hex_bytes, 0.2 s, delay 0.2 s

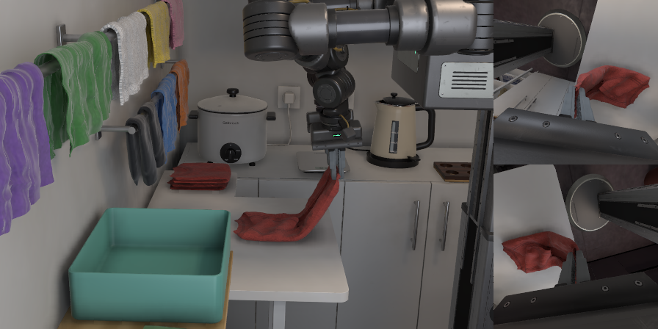R 218 479 1576, 10 98 -16, 99 -11 -2, 4. L 216 478 1468, 11 98 15, -99 11 2, 6. Base. Camera 645, 0 30 95, 100 -1 0

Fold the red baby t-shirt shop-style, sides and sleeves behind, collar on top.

7FC8017FC800800800F0E800800800800800800F17800800800
